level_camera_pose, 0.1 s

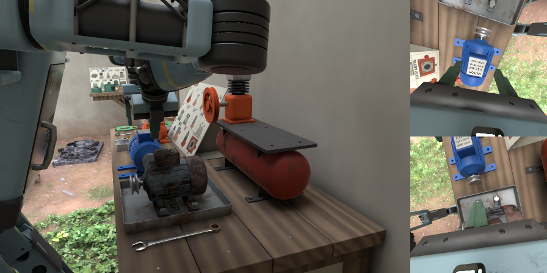R -144 201 787, -14 88 45, 95 0 30, 0. L -209 197 950, 1 100 -3, -94 0 -34, 74. Base. Camera 378, -1 26 97, 100 2 0
R464550447486588545595500530000 L448549488501600497406500466074 B500500500

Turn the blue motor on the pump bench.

R462550451486588545595499530000 L447551490501600500406501467074
